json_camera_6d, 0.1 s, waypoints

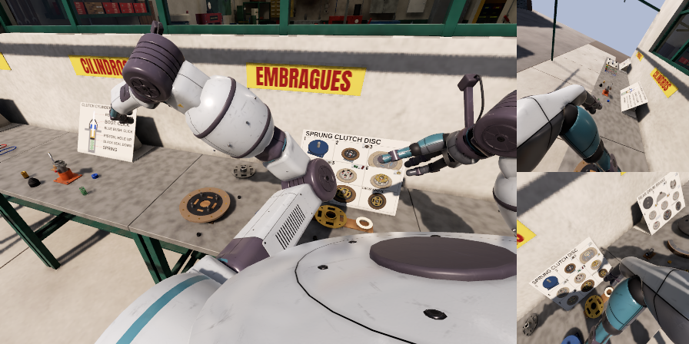R 361 -24 601, -58 26 77, 81 12 57, 119, tips 21 -13 152, 30 130 154, 6 130 155. L -284 -169 635, 5 5 100, 98 -17 -4, 119, tips 21 14 152, 30 -130 154, 6 -130 154. Base. Camera 704, -2 -82 -57
{"right": {"position": [0.361, -0.024, 0.601], "rotation": [-0.059, -0.957, 0.283, 0.812, 0.119, 0.572], "gripper": 0.119, "thumb": [0.021, -0.013, 0.152], "index": [0.030, 0.130, 0.154], "middle": [0.006, 0.130, 0.155]}, "left": {"position": [-0.284, -0.169, 0.635], "rotation": [-0.166, -0.984, 0.058, 0.985, -0.169, -0.044], "gripper": 0.119, "thumb": [0.021, 0.014, 0.152], "index": [0.030, -0.130, 0.154], "middle": [0.006, -0.130, 0.154]}, "base": [0.000, 0.000, 0.000]}

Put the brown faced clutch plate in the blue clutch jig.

{"right": {"position": [0.359, -0.025, 0.601], "rotation": [-0.059, -0.957, 0.284, 0.813, 0.119, 0.570], "gripper": 0.119, "thumb": [0.021, -0.013, 0.152], "index": [0.030, 0.130, 0.154], "middle": [0.006, 0.130, 0.155]}, "left": {"position": [-0.285, -0.169, 0.635], "rotation": [-0.167, -0.984, 0.058, 0.984, -0.169, -0.046], "gripper": 0.119, "thumb": [0.021, 0.013, 0.152], "index": [0.030, -0.130, 0.154], "middle": [0.006, -0.130, 0.154]}, "base": [-0.010, 0.025, 0.036]}
